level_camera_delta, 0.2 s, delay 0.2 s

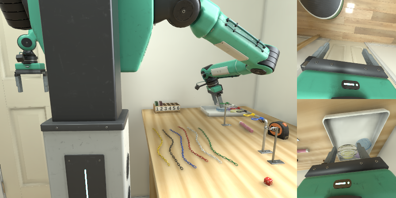R 422 268 1120, 34 94 3, -8 0 100, 66. L -540 131 879, 0 100 0, -100 0 -1, 110. Base. Camera 333, 0 20 98, 100 1 0

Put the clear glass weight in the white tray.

R504512499501500491490 L500500500 B500500500
